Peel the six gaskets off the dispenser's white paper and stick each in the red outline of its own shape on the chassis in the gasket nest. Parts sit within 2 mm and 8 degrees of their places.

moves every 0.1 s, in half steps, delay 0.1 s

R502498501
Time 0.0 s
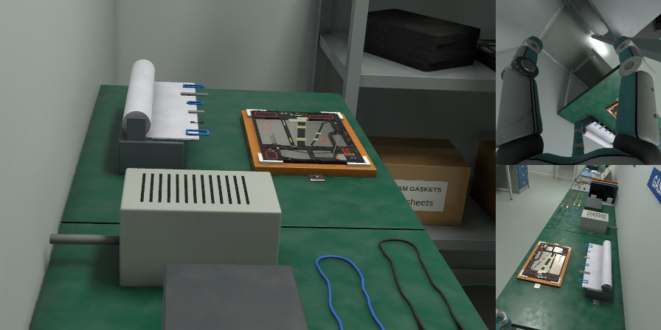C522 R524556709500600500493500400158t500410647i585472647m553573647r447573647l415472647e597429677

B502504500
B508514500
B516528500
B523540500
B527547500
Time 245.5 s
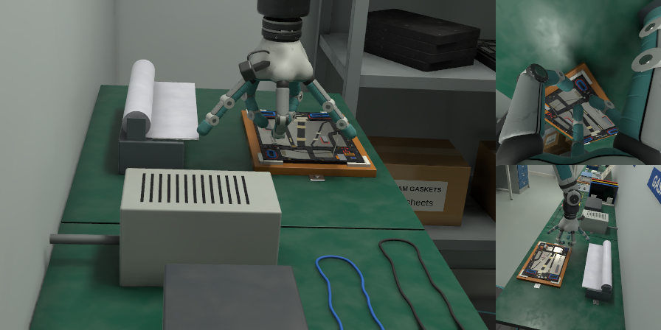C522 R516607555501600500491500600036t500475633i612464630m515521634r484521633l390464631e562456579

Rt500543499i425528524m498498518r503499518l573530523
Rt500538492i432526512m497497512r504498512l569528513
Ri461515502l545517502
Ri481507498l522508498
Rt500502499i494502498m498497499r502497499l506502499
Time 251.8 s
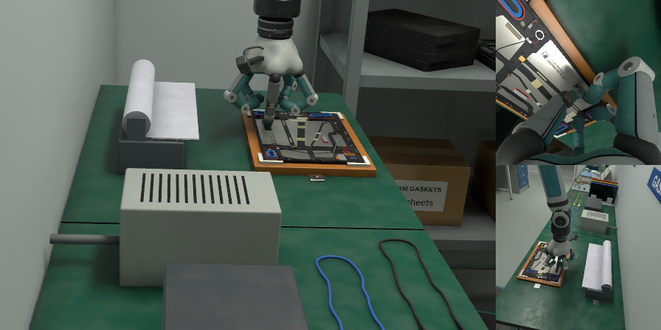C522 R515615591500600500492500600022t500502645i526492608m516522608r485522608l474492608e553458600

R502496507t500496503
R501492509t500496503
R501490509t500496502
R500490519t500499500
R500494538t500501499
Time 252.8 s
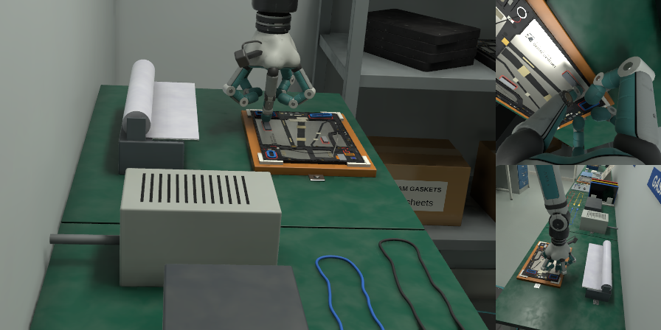C522 R515614598500600500492500600021t500499647i526492608m516522608r485522608l474492608e553457605

R503504499
R503506499
R502504501
hold
Rt500497502
Rt500496502
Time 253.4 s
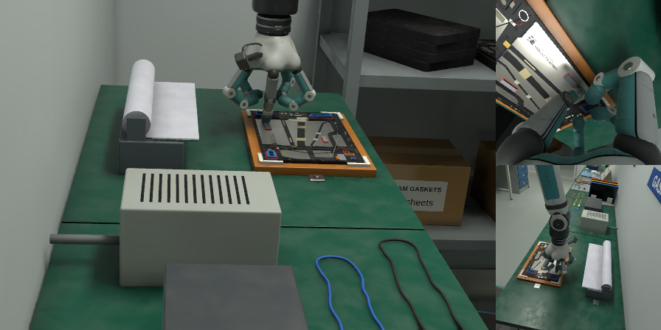C522 R515615597500600500492500600022t500502645i526492608m516522608r485522608l474492608e553457604

R503500505
R502496507
R501492509t500496502
R501488509
R502486507500496500500t500501500
R502488507500488500500t500502499
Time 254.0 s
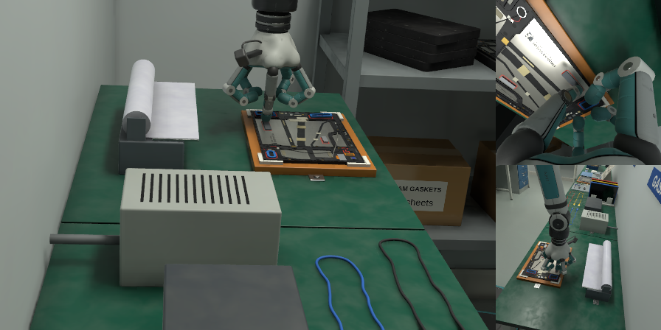C522 R515613599500600500492500600022t500498647i526492608m516522608r485522608l474492608e553456605

R499490508500470500500
R497492509500448500500
R494496511500430500500
R495496515500416500500
R494496517500406500500
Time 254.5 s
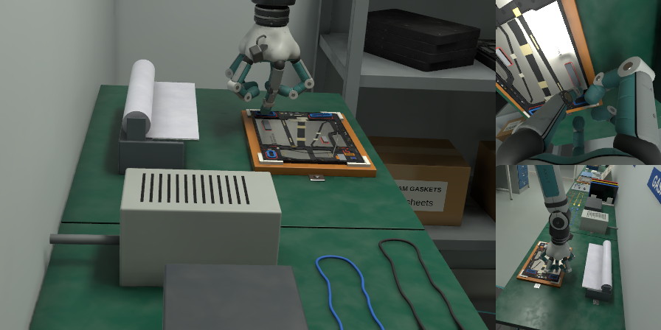C522 R514611601500600500457500590020t500500646i526492608m516522608r485522608l474492608e553455607

R494496517499404502500
R494496517500404500500
R494496517500408500500
R497498514500420500500
R500502513500436500500
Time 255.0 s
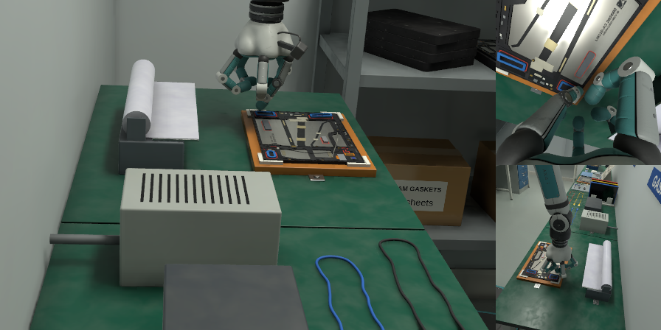C522 R512611605500600500403500526020t500500646i526492608m516522608r485522608l474492608e553455610

R503506509500458500500
R507510504500480500500
R508512503
R506510502
R506506502
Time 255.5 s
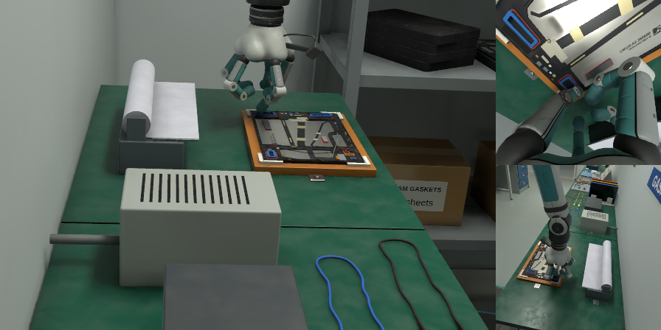C522 R512613606500600500400500492020t500500646i526492608m516522608r485522608l474492608e552457610

R506504502
R506504502
R504504501
R502500501
R497496501t500497502
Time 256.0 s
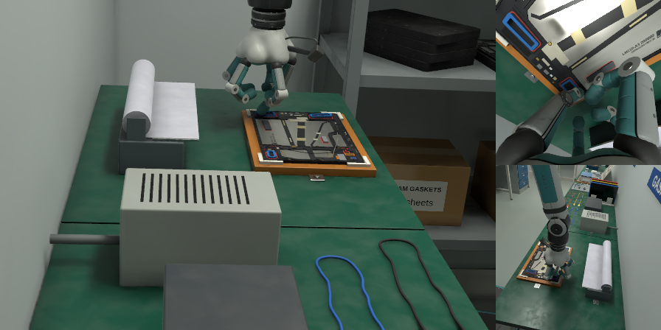C522 R513614607500600500400500492022t500502645i526492608m516522608r485522608l474492608e552457610

R496492501t500497502
R496488501t500497502
R508490503t500499500
R526494505t500501499
R532500505
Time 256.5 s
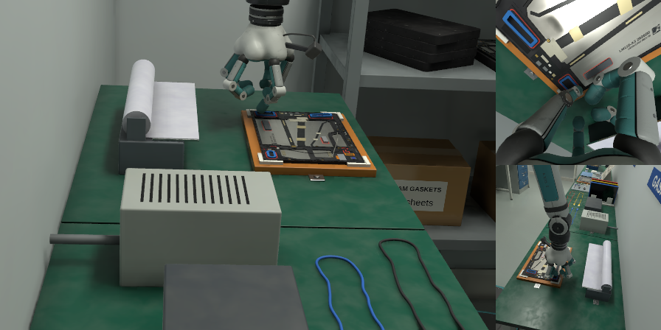C522 R512612606500600500400500492021t500499647i526492608m516522608r485522608l474492608e552456610

R520502503
R510506501
R506506502
R506506502
R506504502
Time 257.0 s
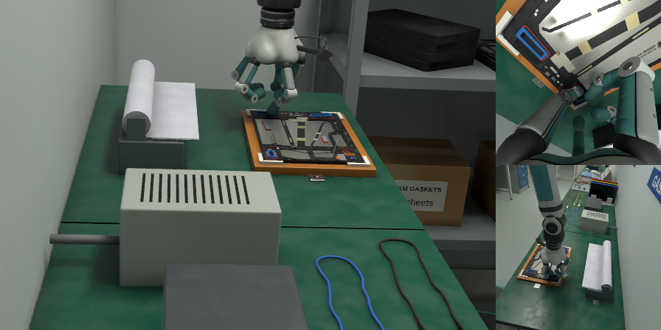C522 R517614607501600500400501492020t500500646i526492608m516522608r485522608l474492608e553455610

R504504501
hold
Rt500498502
hold
Rt500497502
R499500502t500496502
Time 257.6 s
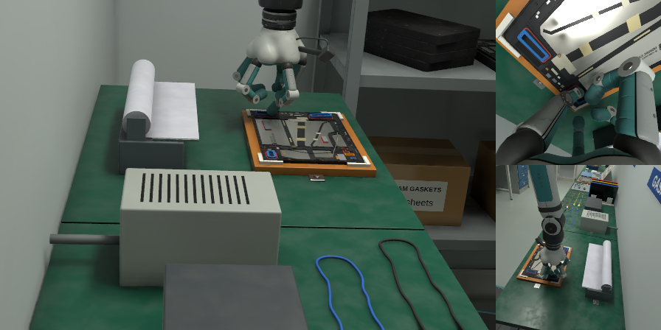C522 R518614607501600500400501492022t500503645i526492608m516522608r485522608l474492608e552456610

R497496501
R496492501t500495502
R494488500t500496502
R501486503t500500501
R518488504t500502499
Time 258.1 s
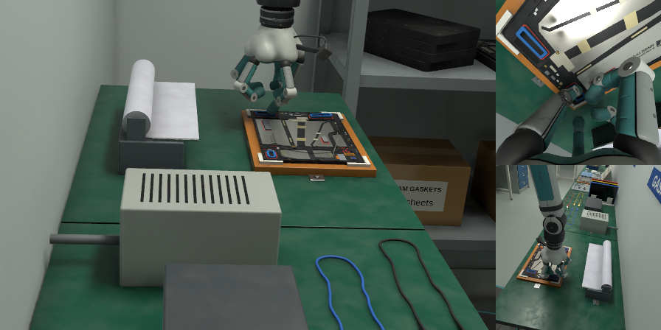C522 R516613607500600500400500492022t500498648i526492608m516522608r485522608l474492608e553455610

R542490506
R571492507
R583496509
R580502508
R557508506
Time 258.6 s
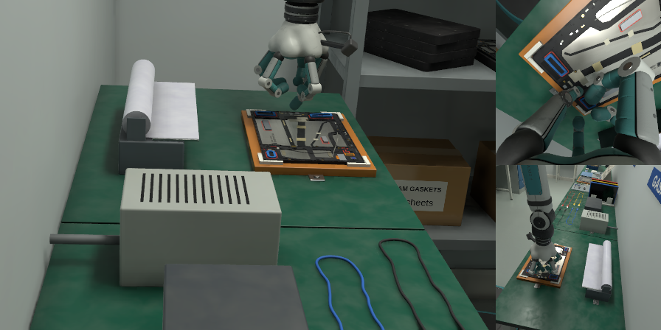C522 R529611608500600500400500492020t500500647i526492608m516522608r485522608l474492608e555449611

R532512505500500500500
R514512503
R508508503
R506506502
R506506502
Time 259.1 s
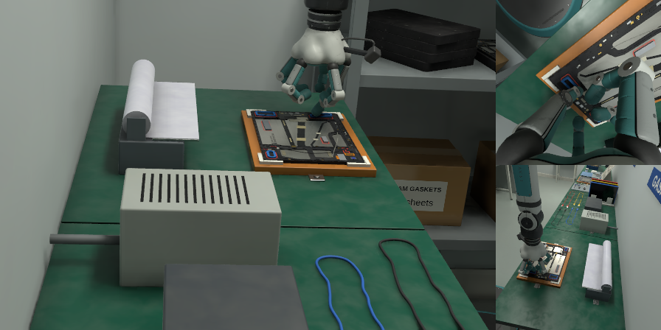C522 R537613609500600500400500492020t500500646i526492608m516522608r485522608l474492608e555450610

hold
hold
R499502502
R496496501t500496503
R493492502
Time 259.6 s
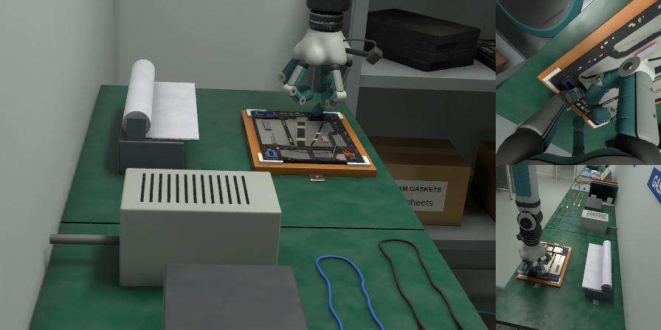C522 R538614609500600500400500492022t500502645i526492608m516522608r485522608l474492608e555451610

R495490503t500496502
R508492503t500498501
R528494503t500501499
R535498503
R522504503
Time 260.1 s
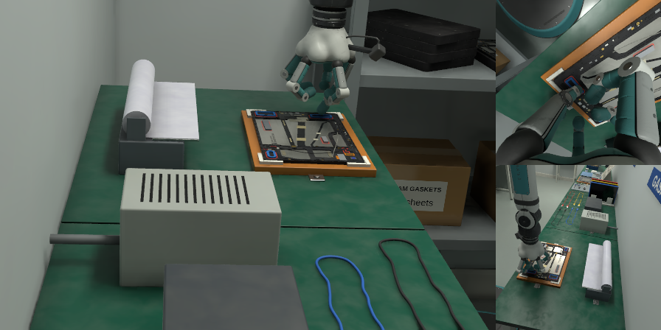C522 R540612609500600500400500492021t500499647i526492608m516522608r485522608l474492608e556449611

R510506501
R506506502
R508506503
R506506502
R504504501
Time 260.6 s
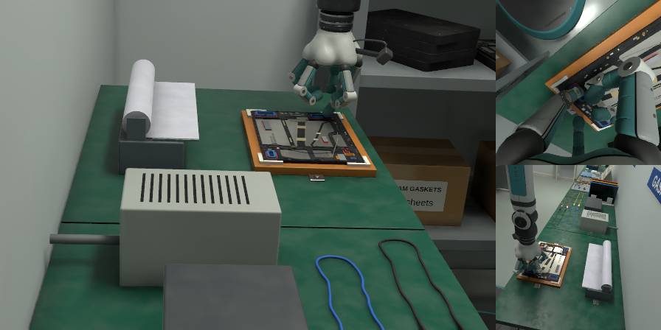C522 R543614609500600500400500492021t500502645i526492608m516522608r485522608l474492608e555450610

hold
Rt500497502
Rt500496502
Rt500496503
R499500502t500495503
R497496501
R496492501t500495503
R496488501t500496502
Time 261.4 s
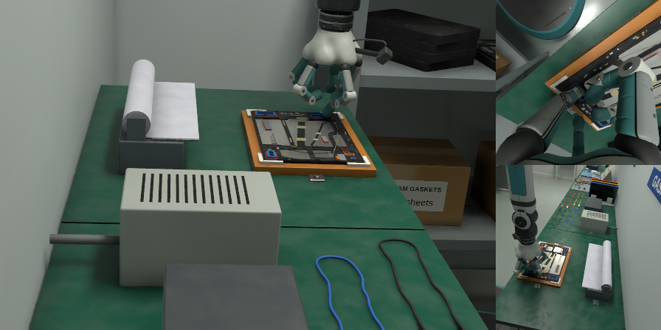C522 R542613609500600500400500492020t500500647i526492608m516522608r485522608l474492608e555450610

R496486499500504500500t500499500
R500488494500514500500t500502498
R499492483499530502500t500503498
R498496470499550502500t500502499
R497498459500568500500
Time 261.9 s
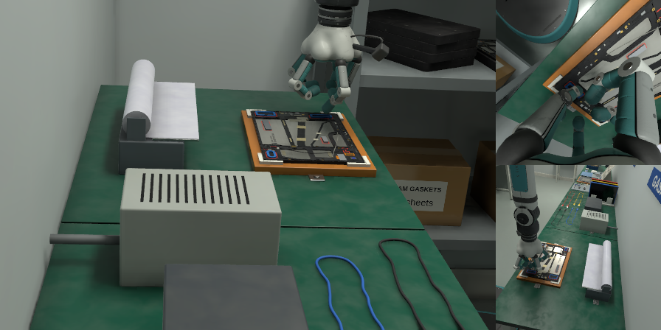C522 R541611606500600500400500509021t500499647i526492608m516522608r485522608l474492608e556448609

R497498453500580500500
R498498451500586500500
R498498451500590500500
R496498448500590500500
R496498448500590500500
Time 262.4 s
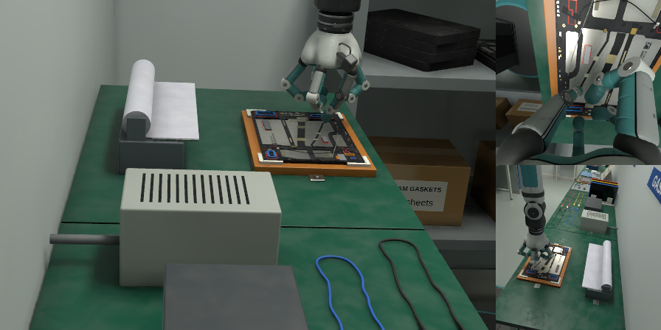C522 R540611593500600500434500575020t500500647i526492608m516522608r485522608l474492608e558448599

R498498451498586499500
R498502457497570501500
R500508468500550500500
R500510481500528500500
R501512490
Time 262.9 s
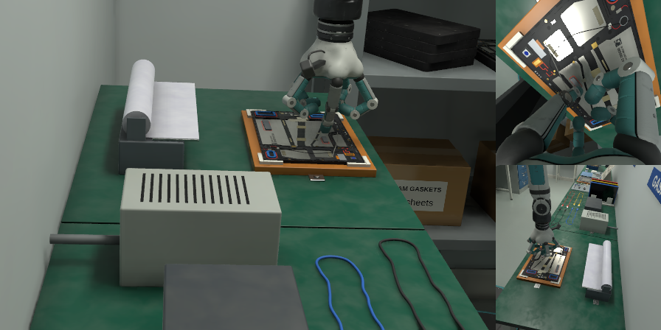C522 R539612581500600500491500600020t500500647i526492608m516522608r485522608l474492608e560450590

R503510497
R503508497
R503504497
R503506499
hold
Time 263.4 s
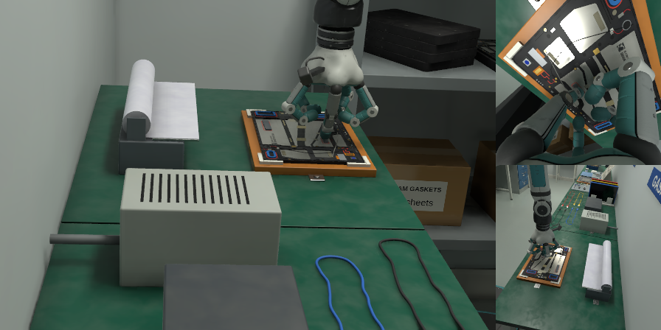C522 R539615580500600500493500600022t500503645i526492608m516522608r485522608l474492608e559452588

Rt500496502
Rt500495503
Rt500494503
R501502503t500494504
R502498507t500493504
R501494509
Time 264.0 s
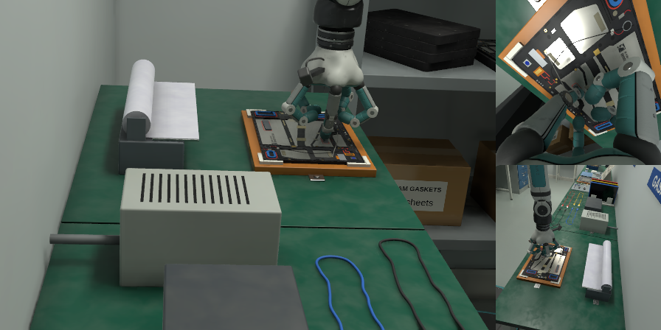C522 R539615579500600500493500600022t500503645i526492608m516522608r485522608l474492608e559452588

R501490509t500493504
R502486507
R507482498504500499500t500501500
R511480487508500501500t500504498
R516486472514500503500t500504497
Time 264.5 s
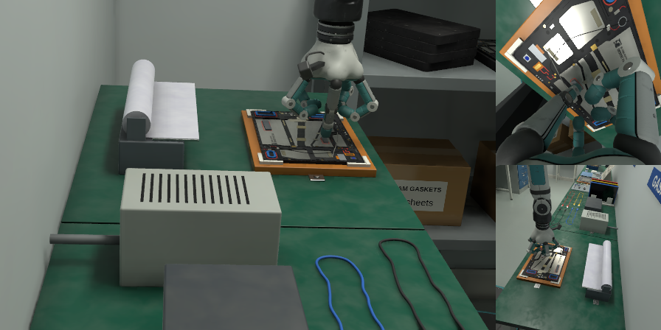C522 R539612581500600501493499600023t500495649i526492608m516522608r485522608l474492608e561450589

R522496461518500502500
R524500455521500501500t500501499
R524502453521500501500
R523500457518500502500
R517500468514500503500
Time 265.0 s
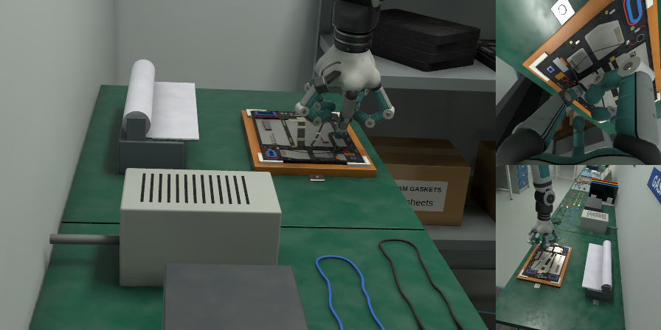C522 R544611570499598518492482598020t500500646i526492608m516522608r485522608l474492608e567451574

R513502481510500501500
R507506492
R503504499502500501500
hold
hold
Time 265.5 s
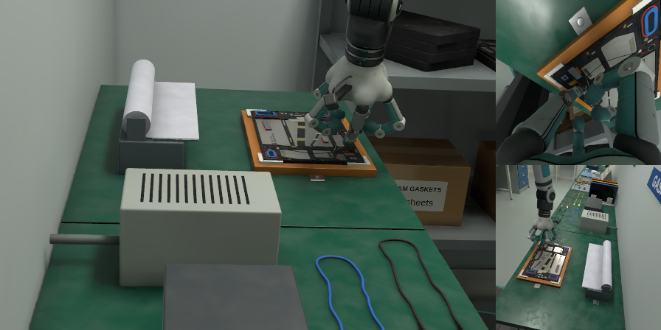C522 R547612566498597526493474596020t500500646i526492608m516522608r485522608l474492608e571453568

hold
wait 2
R501504503
R501510503
R502512501
R502510501
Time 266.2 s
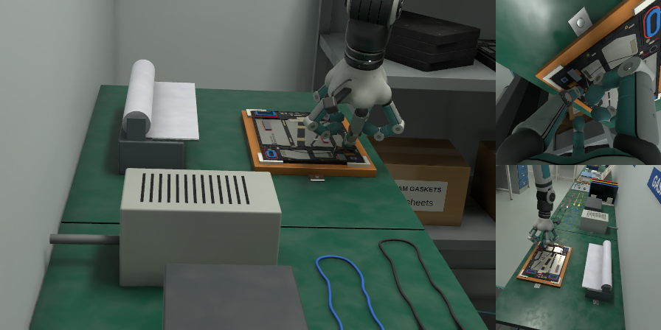C522 R547613566498597526492474596020t500500646i526492608m516522608r485522608l474492608e570454567

R504506501
R503502503
R503502503
hold
hold
Rt500498501
Rt500497502
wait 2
R501494504t500496502
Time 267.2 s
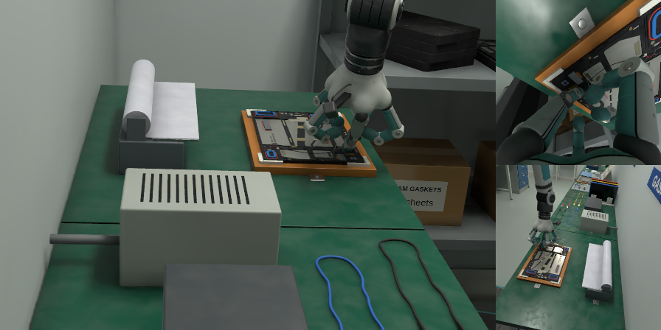C522 R547615565498597526492474596021t500502646i526492608m516522608r485522608l474492608e570456567

R497488508
R494490513
R490494516t500501500
R491498514t500502499
R494498511
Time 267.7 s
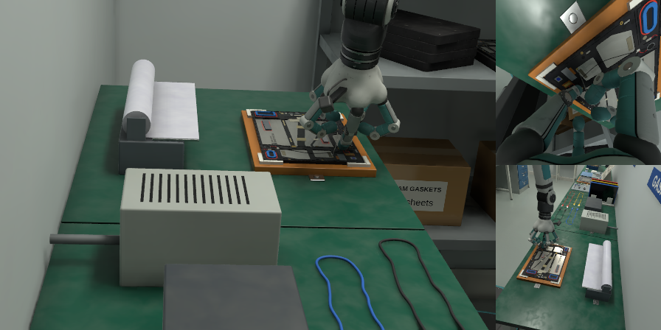C522 R545613568498597526493474596021t500498648i526492608m516522608r485522608l474492608e569455569

hold
hold
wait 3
R501500503
R501504503
R502504501
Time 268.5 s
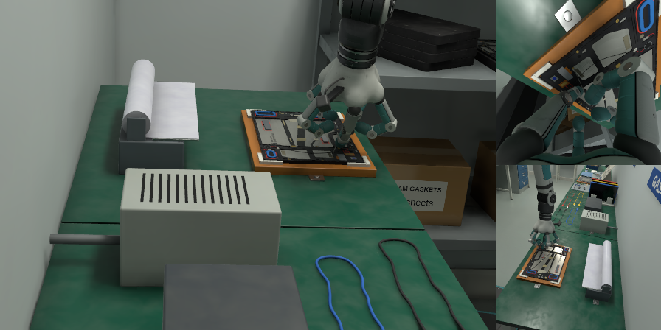C522 R544614569498597526492474596020t500500647i526492608m516522608r485522608l474492608e568455570

R502502501
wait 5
Rt500499501
hold
Rt500498501
hold
hold
hold
Rt500498501
hold
Rt500497501
hold
hold
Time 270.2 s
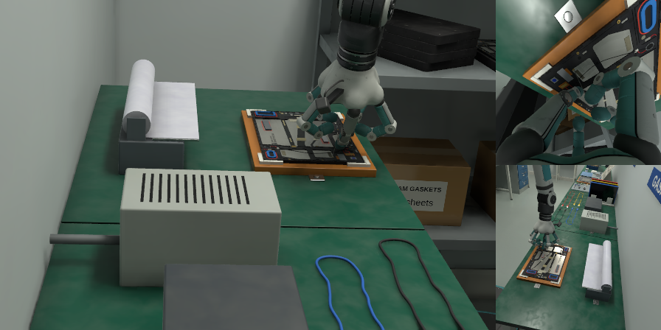C522 R544614569498597526492474596020t500500646i526492608m516522608r485522608l474492608e568456569

hold
R502496501t500499501
R502494501
R501492503
R501492503t500501500
hold
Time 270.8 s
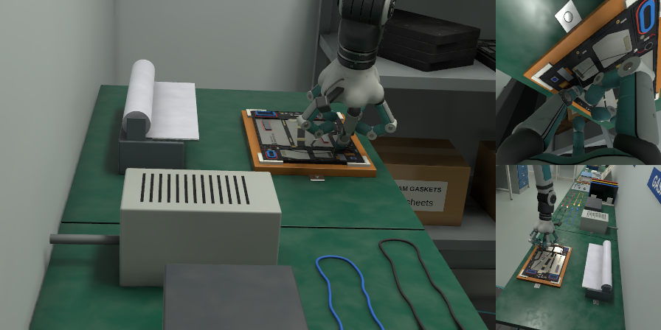C522 R544614569498597526492474596021t500499647i526492608m516522608r485522608l474492608e568455570

hold
hold
hold
hold
R503498499497500501500
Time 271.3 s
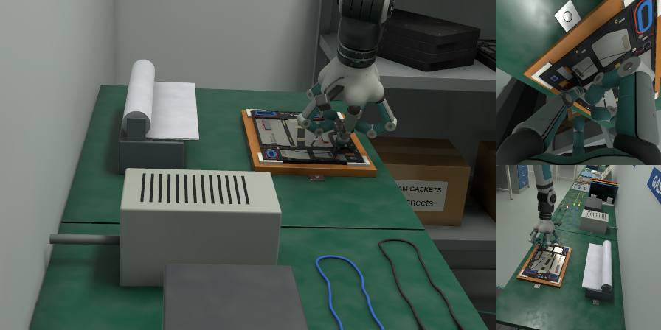C522 R544613569498597526492474596021t500500647i526492608m516522608r485522608l474492608e569455570

R503496497495500503500
R502494494492500504500
R502494494492500504500
R504496495492500506500
R504494493491498508500
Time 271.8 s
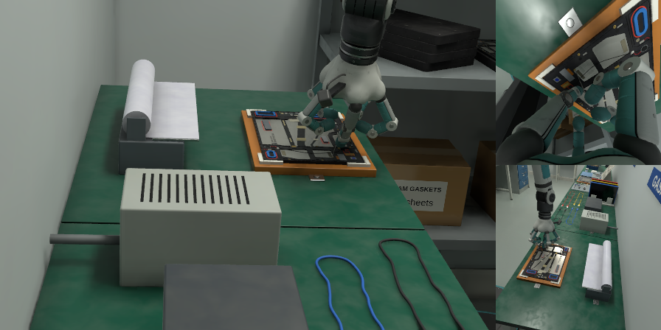C522 R544613567496598521493478597021t500500647i526492608m516522608r485522608l474492608e569453570

R505494491489498507500
R507494492490500505500
R509494492489500502500
R509494492489498501500
hold
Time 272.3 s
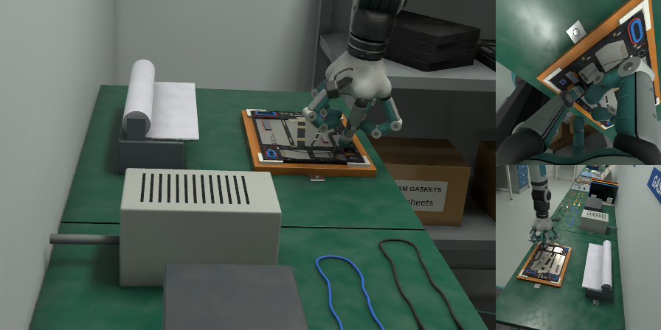C522 R545612564491599512493487599021t500500647i526492608m516522608r485522608l474492608e570450571

R502498501497500501500
R502498501
hold
hold
hold
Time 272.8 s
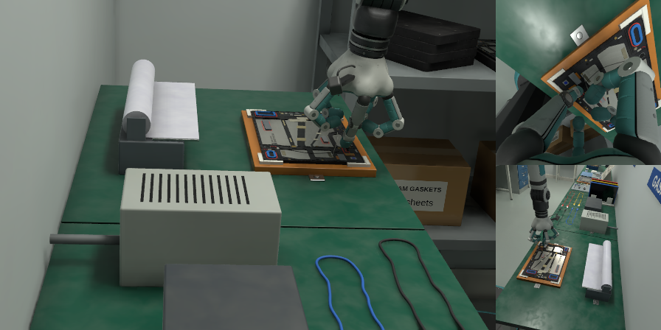C522 R546611563490599509493490599021t500500647i526492608m516522608r485522608l474492608e570450571

hold
hold
hold
hold
hold
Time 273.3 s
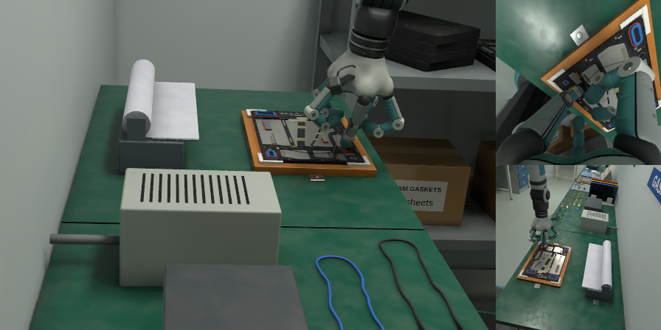C522 R546611563490599509493490599021t500500647i526492608m516522608r485522608l474492608e570450571

hold
hold
R499498504499498497500
R495498503498496493500
R493498502499494491500
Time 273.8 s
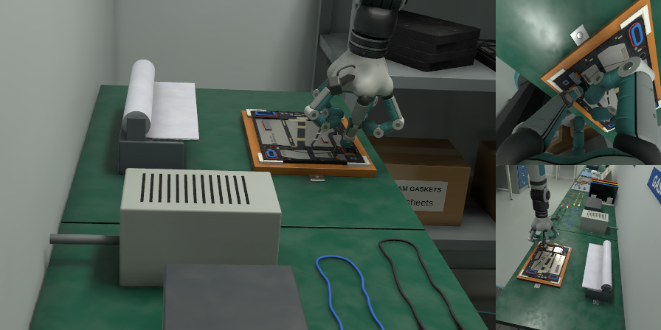C522 R545611564491599509492490599021t500500647i526492608m516522608r485522608l474492608e570450572

R493498502499494491500
R492498506499494491500
R492498506499494491500
R494498506496494492500
R499498510496494492500
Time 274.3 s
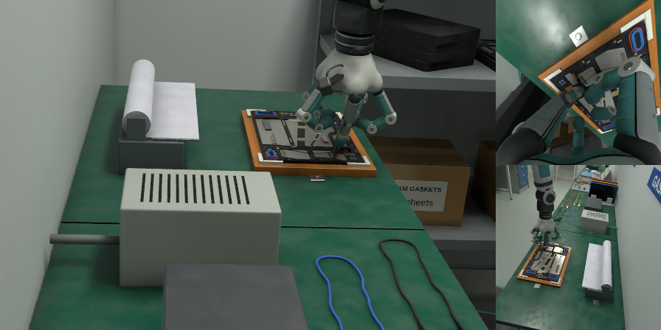C522 R543611564499600508486492599021t500500647i526492608m516522608r485522608l474492608e567451575

R500498513497494495500
R502498513499496497500
R504498512499498497500
R506498513497498497500
R509498511
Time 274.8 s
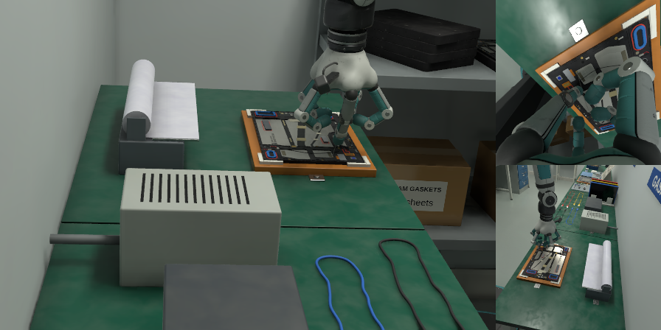C522 R543611567503600506482495598021t500500647i526492608m516522608r485522608l474492608e565451578

R509500510498498499500
R510500508498498499500
R510498508498498499500
R510498508498498499500
R510498508
